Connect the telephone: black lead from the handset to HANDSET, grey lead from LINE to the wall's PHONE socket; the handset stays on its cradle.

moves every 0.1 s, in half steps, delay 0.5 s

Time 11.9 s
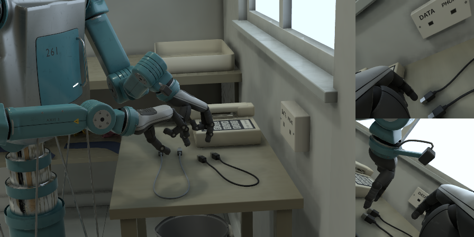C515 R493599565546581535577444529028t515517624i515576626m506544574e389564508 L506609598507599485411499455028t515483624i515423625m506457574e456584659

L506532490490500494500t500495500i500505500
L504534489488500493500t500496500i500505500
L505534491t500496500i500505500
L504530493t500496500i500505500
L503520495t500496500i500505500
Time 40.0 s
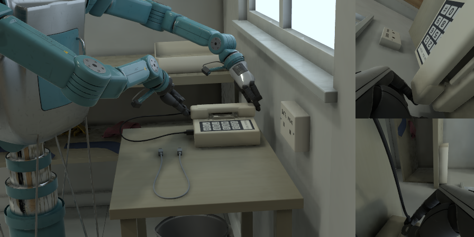C515 R500606656568573507491500600000t520540623i515562625m507545563e443561564 L552606664539592503477506597016t515476625i516433625m506456575e477541729

R485472498t497487500i500506499m500498504 L504464500i499498501
R480460498t496490501i500505500m500497506 L497460498i498498501
R480450498i500501500m499498508 L482466499
R485446498m499500506 L470474501
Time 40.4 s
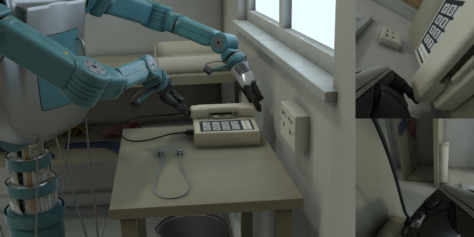C515 R500605656568573506492500600003t520537623i515565626m507545563e443561564 L553605664539592503478506597019t515477625i517432625m506456575e478541729

R489454499t499499500i500498500m500501505 L468484500
R493466501m500500502 L470492500
R497482501m500501502 L482498499
R499494502
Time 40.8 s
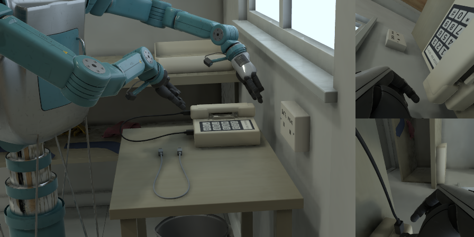C515 R496597656568573506492500600015t517526624i515570625m507543569e444560561 L552598664540592504478506597020t515477625i516429626m506456575e477538731

Rt499500500
hold
Rt500497500i500502500 Li500499500
R497502498499498497500t500492500i500508500 L497496496497494501500t500506500i500494500
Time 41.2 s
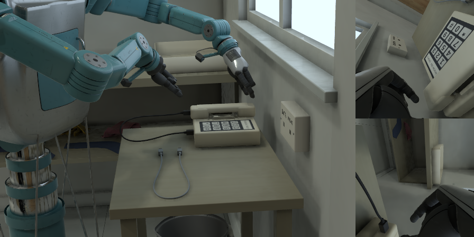C515 R494590656568573506492500600015t516525624i515569625m506543573e445557560 L547595664540592504478506597020t515477625i515429626m506456575e474536734

R492504493498496492500t500492500 L496492491495486504500
R486510488494494485500 L491488479491474509500
R481512485493492480500 L484484468488464514500
R478516481491490475500 L476486461485458515500
R477516480490490472500e475528475 L470488456485454515500
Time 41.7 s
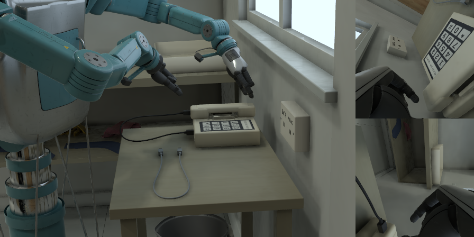C515 R494590656569572506491500600020t515523624i515571626m506544574e445557560 L546595664539592504477506597022t515478625i515427626m506456575e474536734

R475518479490490474500e467538477 L461494451484454516500
R476518477490490474500e466534474 L456500448482452515500
R475518479490490472500 L448508446482452515500
R477516480490488472500 L443512443482452515500
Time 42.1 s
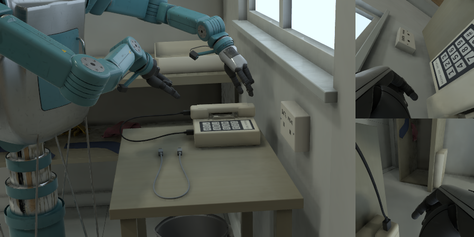C515 R491592653578562507486506599028t515517624i515576625m506544574e443560556 L543593658531595505454511588029t515483625i515423626m506456575e475537734

R477516480491490475500 L436518439485454515500
R477516480490490476500 L432524437485456515500e512558445
R478516481490490476500 L428530437485458515500
R482514483492490477500 L428532440488462514500
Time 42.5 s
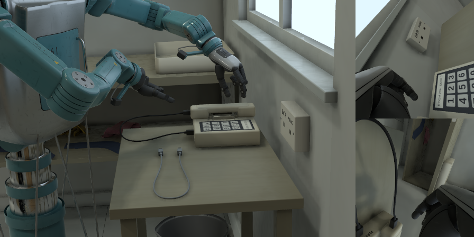C515 R486595648588546509481517597028t515517624i515576625m506544574e436567551 L533593647518598501425513565029t515483625i515423626m506456575e476544729

R482514483494492478500 L426534440488464514500
R482514483493492480500 L427536441489464512500
R485512485492492482500 L430536445490468510500
R487510486494494483500 L435534448491472509500e475550434
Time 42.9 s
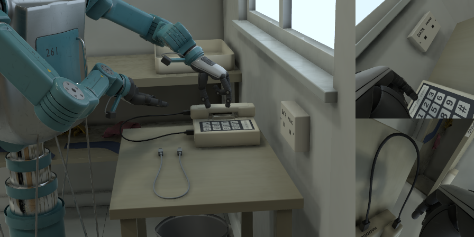C515 R481597644595530514478528593028t515517624i515576625m506544574e431570545 L518597634509599494407510536029t515483625i515423626m506456575e478556718

R490508490496496486500 L449528460493478508500e480536450
R492506493498498492500 L464518473495486504500
R497504498499498497500 L482510488498494503500
hold
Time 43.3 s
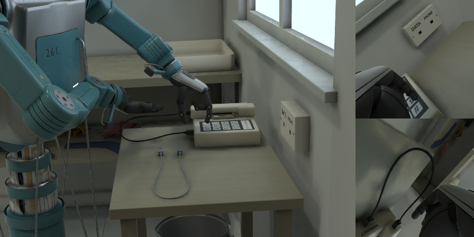C515 R478600641597516519477536590028t515517624i515576625m506544574e426573541 L503605621502599487401503511029t515483625i515423626m506456575e475571702

L500502500500500500500
hold
hold
L501510494t500495500i500504500
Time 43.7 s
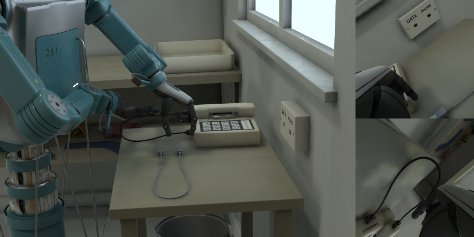C515 R476601640597510521477539589028t515517624i515576625m506544574e423574539 L494609614500599483400500499029t515483625i515423626m506456575e471576694

L501522489500502500500t500492500i500507500
L500530484
L499534486t500495500i500507500
L500534488500502500500t500495500i500507500
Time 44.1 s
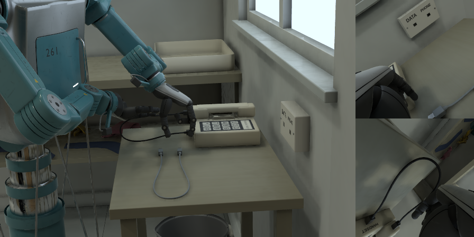C515 R476601639597510521477539589028t515517624i515576625m506544574e423574539 L494609614500599483400500499029t515483625i515423626m506456575e471576694

L499530493t500495500i500507500
L500520496t500495500i500508500
L501510498t500495500i500508500
Lt500495499i501508499
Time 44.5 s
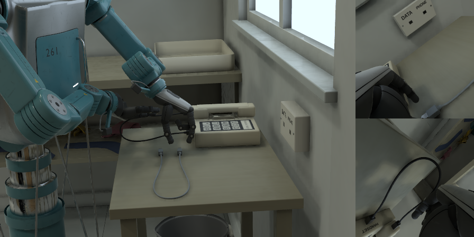C515 R476601639597510521477539589028t515517624i515576625m506544574e423574539 L494615612500599484400500500018t515476625i515430626m506456575e470578692

Lt500495499i501508499
Lt500495500i501507500
Lt500497499i501505498m500500499
Lt500492497i501509496m500500497
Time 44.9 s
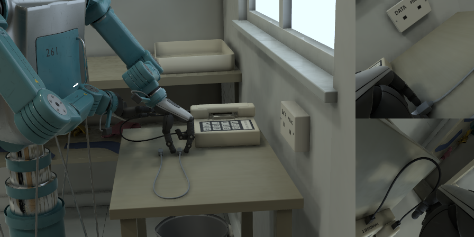C515 R476601640597510521477539589028t515517624i515576625m506544574e423574539 L495619610500599483400500501008t515470625i515439626m506456575e468579692

Lt501487495i502513494
Lm500500497
L500498500t501487496m500500497
L500490500m500500497
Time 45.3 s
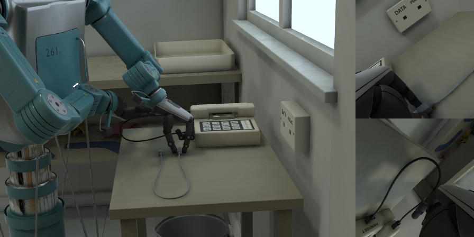C515 R476601640597510521477539589028t515517624i515576625m506544574e423574539 L495619611500599483400500501003t515468625i516444627m506456574e468579692

L500480500502500501500m500500497
R501498498498500499500 L503468504507504504500e521486496
R503494495 L507458508513510510500m500500497
R504492493497500501500 L511456517521518516500
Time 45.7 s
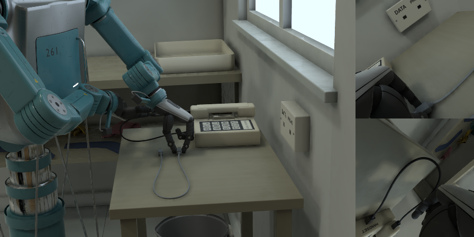C515 R476601640597510521477539589028t515517624i515576625m506544574e423574539 L494619611499599484400500501002t515467624i516445625m506456571e468579692

R503490490496500500500 L511458522529524523500
R504488489496500500500 L509462525534528526500t502487496m500500497
R504486489496500500500 L509464525536528527500
R504486489495500502500 L506468526535528528500e541458479
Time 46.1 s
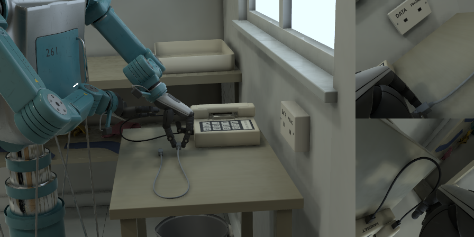C515 R476600639597510521477540589028t515517624i515576625m506544574e423574539 L495613612496599488400496504002t515467624i516445625m506456568e472576691

R503486490493500501500 L502470526533528527500m500499498e547446481
R503488490 L499472527534528526500e549438482
R503488490496500500500 L497474526536530527500e544436479
R503486490496500500500 L493476526535528528500e539438476
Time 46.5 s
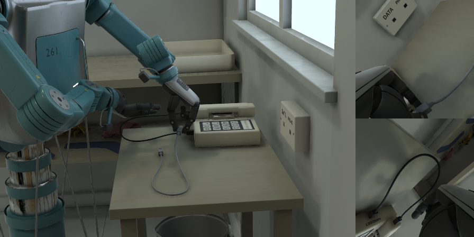C515 R477598637597510521477543587028t515517624i515576625m506544574e426571537 L496605618479597514405476520002t515467624i516445625m506456564e480569688

R503486490493500501500 L491478525535528528500e532438475
R503488490 L488480525534526526500e528440474
R503488490496500500500 L487482523530524524500e524444474
R502492492 L489488517523520517500e516460479
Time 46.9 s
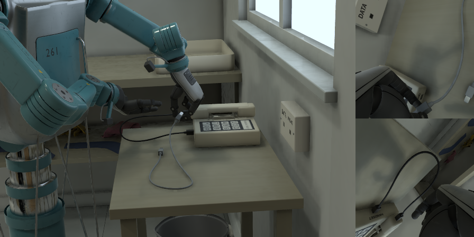C515 R478595635597511520477546586028t515517624i515576625m506544574e428567535 L496598625467584543417452530003t516467624i516445625m506455563e490557684

R502494497497500501500 L492492510514514512500e509474484
L495498504508506507500e504488493
R500498500 L499500502
hold
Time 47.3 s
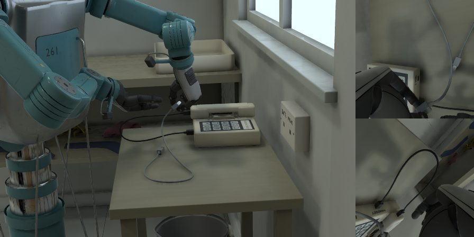C515 R479592632597512520477549584028t515517624i515576625m506544574e431564534 L493593631463563568435430530003t516467624i516445625m506455563e496545678

hold
hold
hold
R509502500497500501500t500503500i500497500
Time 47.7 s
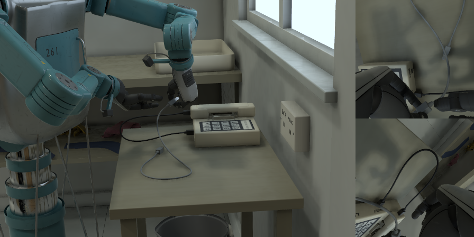C515 R479592632597513520476550583028t515517624i515576625m506544574e432563533 L492592633465556575441425529003t516467624i516445625m506455563e498541676

R519504499t500505500i500495500
R523504499496498503500t500505500i500495500
R525506500495498504500t500504500i500495500
R528506504t500504500i500495500
R527506506i500495500
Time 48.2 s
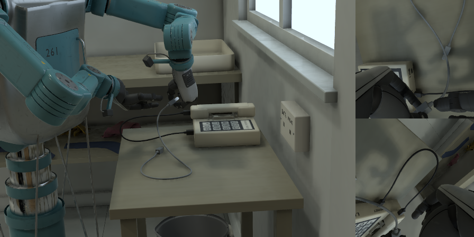C515 R479592632597513520476551583027t515518624i515576625m506544574e432562533 L492592633465556575441425529003t516467624i516445625m506455563e498541676

R519502504t500503500i500495500
R511500501t500504500i500494500
Ri500494500
Rt500504500i500494500
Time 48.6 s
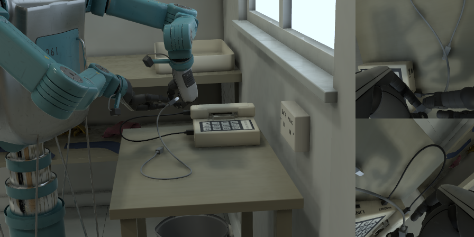C515 R485593632597516520475553581019t515523624i515570626m506544574e435559534 L492592633464556574441425529003t516467624i516445625m506455563e497541676

Rt499504500i500494500
Rt500504500i501494500
Rt500504500i500499499
R500500500t500504500i500500499
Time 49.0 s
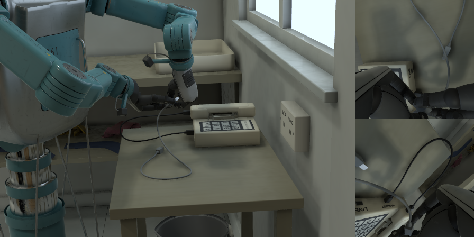C515 R488593633597516520475553581011t515527624i516563626m506544574e437558535 L492592633464556574441425529003t516467624i516445625m506455563e497541676

Rt500504500
Rt500501500i500499500
Rt500504499i501493499m500499499 Lt501490497i501509497
R500498500t501508497i502488496m500500497 L500498500t500497499i500503499
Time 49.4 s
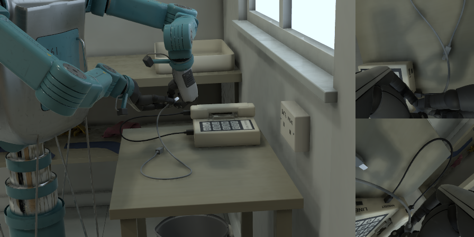C515 R488593633597516520475552581005t515532624i516559626m506544574e437558535 L492592633464557574440425529003t516467624i516445625m506455563e498541676

R500496500t501512496i502486495 L500494500t500501500i500499500e504486497
Rm500500497 L504490493t500501500i500499500e507478492
Rt501513496i502487496m500500497 L508488486t500502500i500498500e506476485
R499506497503502504500m500500497 L517484477498504499500t500502500i500498500e505470478
